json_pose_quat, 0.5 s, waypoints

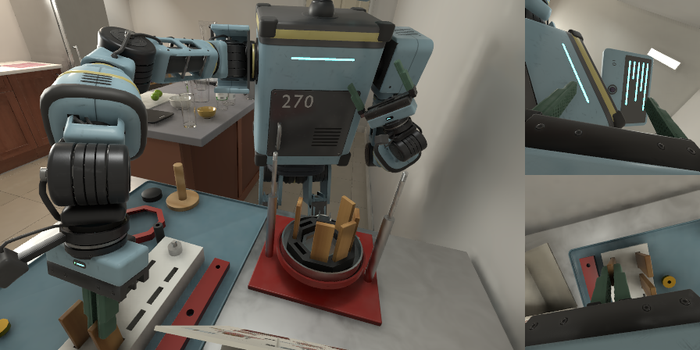R 640 -401 986, 25 -10 -96, -38 -93 0, 7. L 193 113 1234, -18 -58 79, 57 59 56, 110. Base. Camera 850 -213 1337, -86 7 -50, 7 100 3
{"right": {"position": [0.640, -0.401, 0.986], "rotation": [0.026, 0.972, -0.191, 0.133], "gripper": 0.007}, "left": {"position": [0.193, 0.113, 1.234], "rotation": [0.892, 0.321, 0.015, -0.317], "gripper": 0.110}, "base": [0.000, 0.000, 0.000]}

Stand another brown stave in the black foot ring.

{"right": {"position": [0.617, -0.364, 1.071], "rotation": [0.014, 0.986, -0.093, 0.136], "gripper": 0.000}, "left": {"position": [0.194, 0.113, 1.234], "rotation": [0.892, 0.322, 0.015, -0.316]}, "base": [0.000, 0.000, 0.001]}
